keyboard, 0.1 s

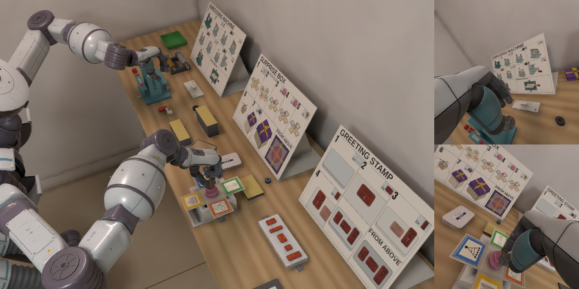R -150 1046 1064, 9 100 -1, 95 -8 29, 0, tips 22 42 153, 26 62 154, 9 56 79. L -355 969 1660, 23 94 25, -43 33 -84, 29, tips 20 -28 153, 33 -76 155, 10 -78 156. Camera 2011, -8 64 76, 99 12 0

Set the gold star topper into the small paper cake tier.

R> f1 L> x1
